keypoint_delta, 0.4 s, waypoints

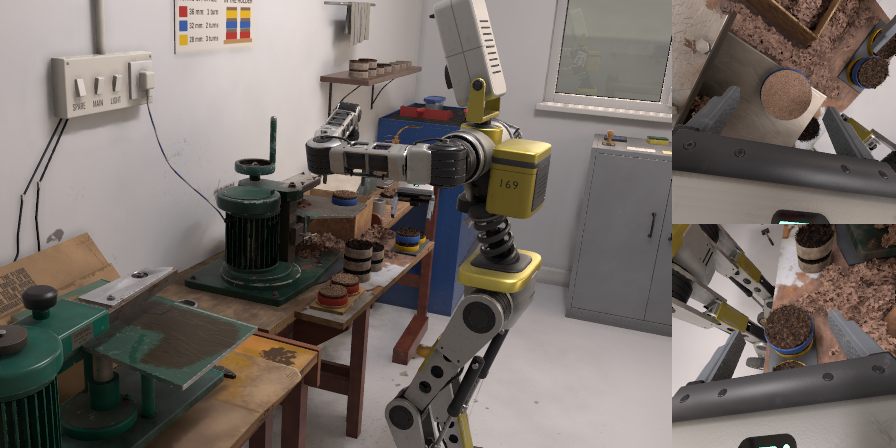R 268 633 2149, -19 55 -81, -97 0 22, 100. L 51 503 2039, 0 97 26, 100 0 -2, 100. Base. Camera 1518, 2 30 95, 100 -5 0

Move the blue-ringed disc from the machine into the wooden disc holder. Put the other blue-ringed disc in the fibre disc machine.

R493551470501499500501499500 L505552506 B500500500
